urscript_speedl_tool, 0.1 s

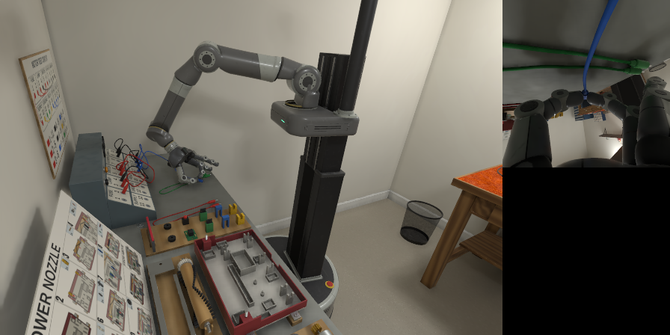R -202 578 1072, 67 71 -20, 47 -20 86, 4, tips 0 -17 158, 30 111 168, 0 11 160, -30 111 168. Base. Camera 609, 3 43 90, 100 -6 0

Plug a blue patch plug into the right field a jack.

speedl(in_tool([0.000, 0.000, 0.000, 0.00, 0.00, 0.00]), a=5)
rq_move(255)
set_thumb([0.000, 0.000, 0.000])
set_index([0.000, 0.000, 0.000])
set_middle([0.000, 0.000, 0.000])
set_ring([0.000, 0.000, 0.000])
set_base([0.000, 0.000, 0.00])
